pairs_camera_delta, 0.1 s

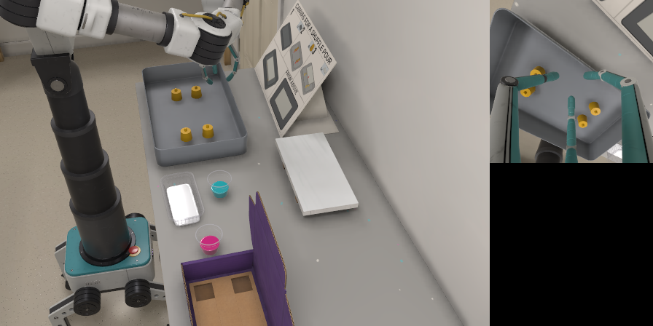R -87 -281 1677, 0 72 69, 31 66 -69, 53, tips 0 -33 199, 28 16 199, -29 17 199. Base. Camera 1044, 0 -74 -67

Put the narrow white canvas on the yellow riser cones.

position x=+50 y=+33 z=-34 rotation rx=-0.6 ry=+20.8 rz=+21.0 grip=+1 thumb thumb_x=+0 thumb_y=+0 thumb_z=+0 index index_x=+0 index_y=+0 index_z=+0 middle middle_x=+0 middle_y=+0 middle_z=+0 | base forward=+0 left=+0 turn_left=+0.0
